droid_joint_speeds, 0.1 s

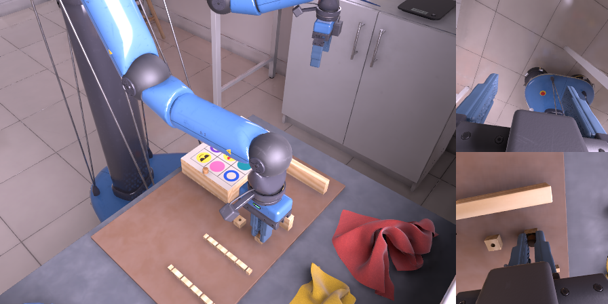R joints 16 23 71 0 -94 -89, 554 -350 797, 0 0 -100, 96 -29 0, 12. L joints 12 10 100 0 -110 -12, 481 300 855, 0 0 -100, 0 -100 0, 94. Torso joints 693. Base. Camera 702 -821 1490, -31 65 -69, 90 43 0

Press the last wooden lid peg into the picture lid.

[0.00, 0.00, 0.14, 0.00, -0.14, 0.00, 1.00, 0.00, 0.00, 0.00, 0.00, 0.00, 0.00, 0.00, 0.001, 0.000, 0.000, 0.00]
